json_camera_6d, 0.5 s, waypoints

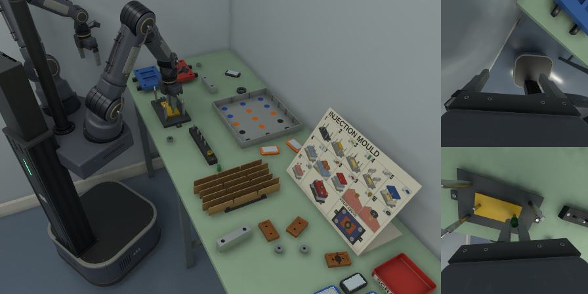R -218 -192 1675, 0 74 67, 73 46 -51, 15. L -634 -427 1808, 0 74 67, 80 40 -45, 110. Base. Camera 1058, 0 -74 -67
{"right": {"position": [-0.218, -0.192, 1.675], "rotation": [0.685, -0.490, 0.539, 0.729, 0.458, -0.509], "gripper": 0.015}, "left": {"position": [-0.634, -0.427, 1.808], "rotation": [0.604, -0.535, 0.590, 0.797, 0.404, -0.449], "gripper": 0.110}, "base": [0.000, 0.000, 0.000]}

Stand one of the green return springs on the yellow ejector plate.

{"right": {"position": [-0.218, -0.176, 1.690], "rotation": [0.685, -0.491, 0.539, 0.729, 0.458, -0.509], "gripper": 0.000}, "left": {"position": [-0.634, -0.427, 1.808], "rotation": [0.604, -0.536, 0.590, 0.797, 0.404, -0.449], "gripper": 0.110}, "base": [0.000, 0.000, 0.000]}
